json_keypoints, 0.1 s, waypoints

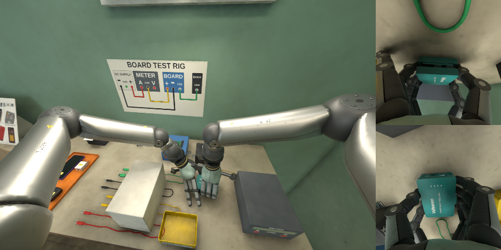R 448 -31 36, -1 -7 -100, -99 15 0, 63, tips 0 -42 144, 23 38 146, 0 38 146, -23 38 146. L 459 15 17, -8 -58 -81, 99 -15 0, 62, tips 0 39 144, 23 -96 135, 0 -41 146, -23 -93 137. Base. Camera 139 17 595, 79 15 -59, 18 -98 0
{"right": {"points": [450.3, -21.6, 155.7, 489.5, -36.6, 35.9, 407.5, -24.4, 36.2], "thumb": [0.0, -42.4, 144.5], "index": [23.0, 38.2, 146.3], "middle": [0.0, 38.2, 146.4], "ring": [-23.0, 38.5, 146.4]}, "left": {"points": [469.2, 84.7, 113.9, 499.7, 9.3, 16.5, 418.4, 21.3, 16.5], "thumb": [0.0, 39.0, 144.2], "index": [23.0, -96.3, 134.7], "middle": [0.0, -40.9, 146.0], "ring": [-23.0, -93.3, 137.0]}, "base": [0.0, 0.0, 0.000]}

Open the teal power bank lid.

{"right": {"points": [450.7, -22.1, 157.6, 482.9, -36.0, 37.7, 414.4, -25.8, 38.1], "thumb": [0.0, 7.8, 123.8], "index": [23.0, 8.8, 139.3], "middle": [0.0, 8.2, 139.5], "ring": [-23.0, 9.0, 139.5]}, "left": {"points": [467.7, 84.9, 102.7, 491.4, 10.9, 5.2, 424.6, 20.7, 5.0], "thumb": [0.0, -9.6, 122.8], "index": [23.0, -91.3, 138.6], "middle": [0.0, 28.0, 104.2], "ring": [-23.0, -89.6, 139.6]}, "base": [0.1, -0.4, 0.000]}
